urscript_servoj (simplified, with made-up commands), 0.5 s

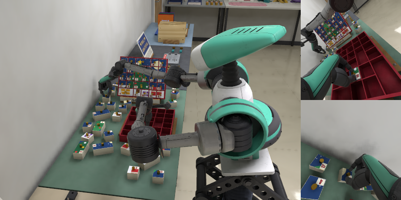R joints 76 36 -27 34 44 -60 -7, 711 -493 50, 0 1 -100, 98 -18 0, 10, tips 15 29 124, 15 64 125, 6 44 74, -10 40 66, -22 39 59. L joints 92 15 -93 100 76 -47 7, 409 -170 57, 3 -4 -100, -16 99 -5, 0, tips 16 -36 124, 16 -60 125, 6 -44 68, -10 -41 60, -22 -40 54. Torso joints 198. Base. Camera 214 1015 826, 13 -88 -46, -99 -15 0
right: servoj([1.3217, 0.6219, -0.4723, 0.5906, 0.7654, -1.0388, -0.1175])
right: rq_move(228)
right: set_thumb([0.015, 0.029, 0.124])
right: set_index([0.015, 0.064, 0.125])
right: set_middle([0.006, 0.044, 0.074])
right: set_ring([-0.010, 0.040, 0.066])
right: set_little([-0.022, 0.039, 0.059])
left: servoj([1.6128, 0.2627, -1.6193, 1.7540, 1.3186, -0.8241, 0.1234])
left: rq_move(254)
left: set_thumb([0.016, -0.036, 0.124])
left: set_index([0.016, -0.060, 0.125])
left: set_middle([0.006, -0.044, 0.068])
left: set_ring([-0.010, -0.041, 0.060])
left: set_little([-0.022, -0.040, 0.054])
set_torso([0.198])
set_base([0.000, 0.000, 0.0000])

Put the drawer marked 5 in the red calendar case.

right: servoj([1.3222, 0.6179, -0.4718, 0.5787, 0.7657, -1.0307, -0.1235])
right: rq_move(245)
right: set_thumb([0.015, 0.033, 0.124])
right: set_index([0.015, 0.061, 0.124])
right: set_middle([0.006, 0.044, 0.071])
right: set_ring([-0.010, 0.040, 0.063])
right: set_little([-0.021, 0.040, 0.057])
left: servoj([1.6123, 0.2448, -1.6180, 1.7249, 1.3479, -0.8415, 0.1057])
left: rq_move(255)
left: set_thumb([0.017, -0.041, 0.123])
left: set_index([0.017, -0.055, 0.124])
left: set_ring([-0.010, -0.042, 0.060])
left: set_little([-0.021, -0.040, 0.054])
